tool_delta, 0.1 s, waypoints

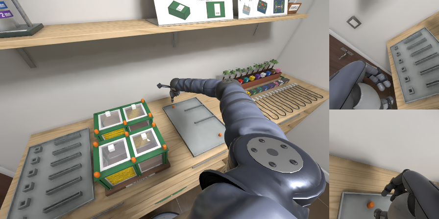R 59 579 723, 0 100 0, 6 0 100, 16, tips 15 25 124, 15 69 126, 6 44 74, -10 40 66, -22 39 60. L -520 339 -23, 0 100 0, 62 0 -78, 18, tips 15 -30 124, 24 -63 125, 6 -64 126, -10 -40 66, -22 -39 59. Base. Head -38 44. Camera 691, 0 69 72, 100 0 0

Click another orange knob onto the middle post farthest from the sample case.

R490514544500500503501t500499501i500500500m500500500r500500500l500500500 L499501500500500500500t500500500i500500500m500499500r500498499l500500500 B500500500 E500500
